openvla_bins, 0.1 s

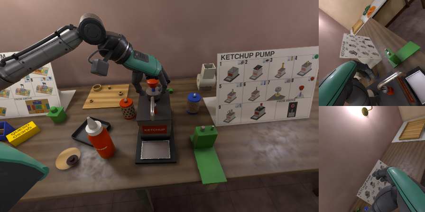R 384 -171 61, -57 -23 79, 82 -21 53, 96, tips 15 -12 123, 21 106 124, 4 106 125, -13 107 122, -28 104 102. L -25 -46 452, 5 60 80, -99 12 -3, 42, tips 15 -19 124, 24 -76 125, 6 -76 125, -10 -40 62, -22 -39 56. Base. Head 22 39. Camera 520, -4 -71 -70

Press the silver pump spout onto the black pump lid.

128 128 128 128 128 128 255 128 128 128 128 128 128 128 128 128 128 128 128 128 128 128 119 119 120 128 128 128 112 128 128 128 128 128 128 128 128 128 128 127 129 128 128 129 128 128 128 128 128
